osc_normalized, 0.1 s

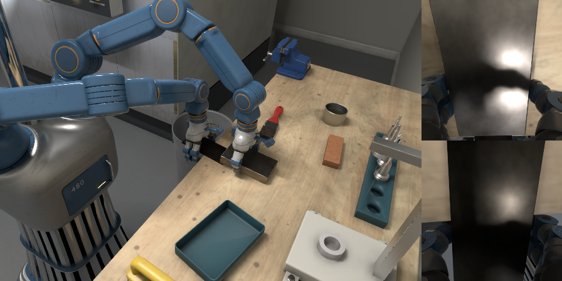R 421 290 888, 21 -2 -98, -12 -99 0, 77, tips 0 -51 116, 15 49 118, -15 50 117. L 573 282 933, 6 1 -100, 0 -100 -1, 84, tips 0 51 116, 15 -55 117, -15 -56 118. Camera 811 -446 1613, -34 69 -64, 87 49 6

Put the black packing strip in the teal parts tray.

[0.000, 0.000, 0.000, 0.000, 0.000, 0.000, -0.36, 0.000, 0.000, 0.000, 0.000, 0.000, 0.000, 0.000, 0.000, 0.000, 0.000, 0.000, 0.000, 0.000, 0.000, 0.000, -0.20, 0.000, 0.000, 0.000, 0.000, 0.000, 0.000, 0.000, 0.000, 0.000]
